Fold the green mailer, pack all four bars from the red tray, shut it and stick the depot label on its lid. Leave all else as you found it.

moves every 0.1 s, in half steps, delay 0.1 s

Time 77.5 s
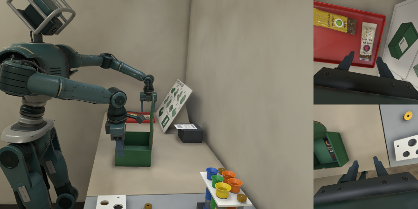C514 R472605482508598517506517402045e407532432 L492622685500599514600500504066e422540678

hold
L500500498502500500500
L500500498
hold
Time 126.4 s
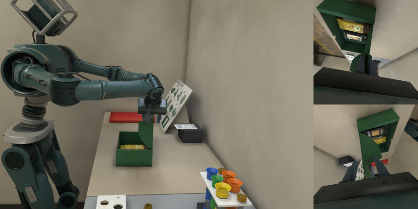C514 R499584519497577563400500496050e434541448 L499597563503577436600499504008e442557649

R564410496466500499500 L500508500498500502500
R569420536466500499500
R549444587470500499500e563438612
R520470623474500499500
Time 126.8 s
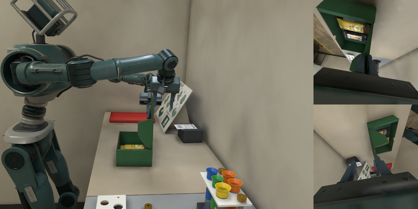C514 R512566520498589545400500495056e444529461 L499597563503576435600500504008e441557649

R496488634482500499500
R480496623490502500503
R458502581
R441508544
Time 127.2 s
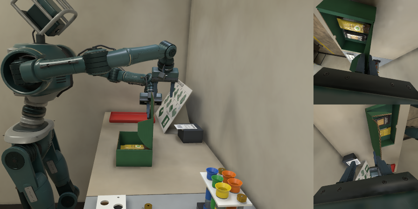C514 R508563547498594534400500496059e452522481 L499597563503576435600500504008e441557649

R436524514500500506500
R440544508500498516504 L502508500
R454564503501498530500
R468576501501500538496
